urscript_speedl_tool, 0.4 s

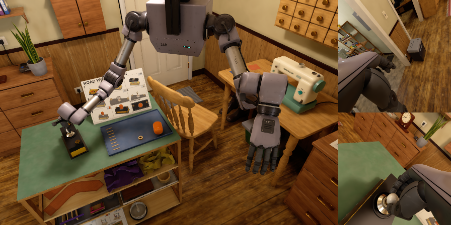R -651 922 961, 0 100 -1, -68 1 73, 19, tips 14 29 124, 22 64 125, 5 63 124, -12 43 56, -28 40 51. L 237 580 460, 0 100 0, 34 0 94, 96, tips 15 12 123, 26 -105 124, 5 -106 125, -16 -106 122, -40 -102 103. Base. Camera 1050, -3 65 76, 100 5 0

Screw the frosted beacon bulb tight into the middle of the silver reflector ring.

speedl(in_tool([-0.001, -0.002, 0.000, 0.00, 0.00, 1.07]), a=5) # right
rq_move(245) # right
set_thumb([0.003, 0.001, 0.001]) # right
set_index([0.000, 0.000, 0.000]) # right
set_middle([0.000, 0.000, 0.000]) # right
set_ring([0.000, 0.000, 0.000]) # right
set_little([0.000, 0.000, 0.000]) # right
speedl(in_tool([0.000, 0.000, 0.000, 0.00, 0.00, 0.00]), a=5) # left
rq_move(0) # left
set_thumb([0.000, 0.000, 0.000]) # left
set_index([0.000, 0.000, 0.000]) # left
set_middle([0.000, 0.000, 0.000]) # left
set_ring([0.000, 0.000, 0.000]) # left
set_little([0.000, 0.000, 0.000]) # left
set_base([0.000, 0.000, 0.000])
